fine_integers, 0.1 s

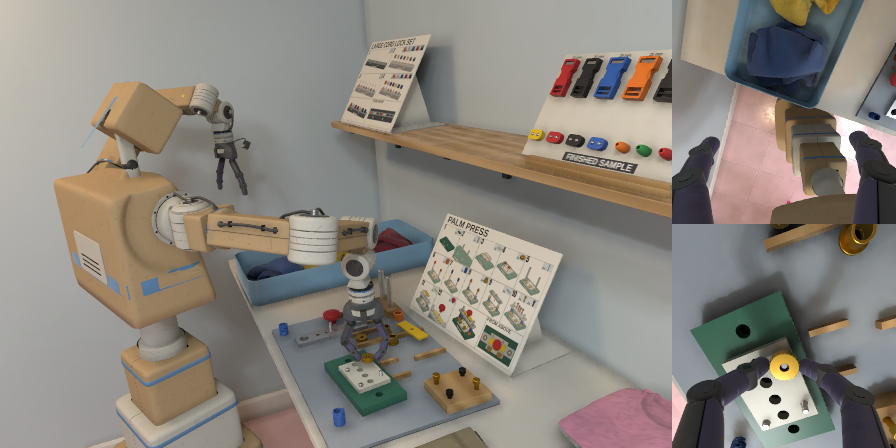R 297 -484 821, 0 0 -100, 73 -68 0, 28, tips 0 -22 146, 0 22 147. L 377 160 1132, 0 0 -100, 0 -100 0, 126, tips 0 75 146, 0 -74 147. Base. Camera -433 -1287 1497, 61 73 -30, 74 -67 -10
29740,-48406,82124,-28744,-12582,47,2774,0,-2220,14581,0,2214,14665,37665,16019,113225,-31404,-2,29,12610,0,7455,14602,0,-7401,14657,0,0,0

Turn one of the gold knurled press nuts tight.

29747,-48418,82069,-25163,-18738,72,3731,0,-2657,14586,0,2687,14678,37687,16009,113213,-31413,-1,16,12610,0,7455,14602,0,-7401,14657,2,1,0
